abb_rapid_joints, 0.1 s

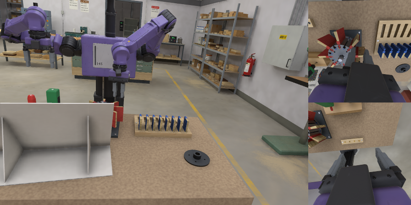R joints 147 80 58 125 -20 -132 94, 370 -318 289, 0 0 -100, 0 -100 0, 94. L joints 139 14 45 108 -26 -67 -118, 438 53 176, 0 0 -100, 28 96 0, 27. Torso joints 781. Base. Camera 1401 19 515, -91 21 -36, 18 98 10
T_ROB_R: MoveAbsJ [147.4,79.8,57.8,125.2,-19.9,-132.0,93.6], vmax, fine, tool0;
T_ROB_R: g_MoveTo 94.0;
T_ROB_L: MoveAbsJ [139.4,13.6,44.5,107.8,-25.9,-66.7,-118.4], vmax, fine, tool0;
T_ROB_L: g_MoveTo 27.0;
Set_torso [781.4];
Set_base [0.0,0.0,0.0];

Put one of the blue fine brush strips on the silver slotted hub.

T_ROB_L: MoveAbsJ [144.7,9.0,36.1,106.7,-17.6,-61.8,-94.6], vmax, fine, tool0;
Set_base [0.0,-0.1,0.0];
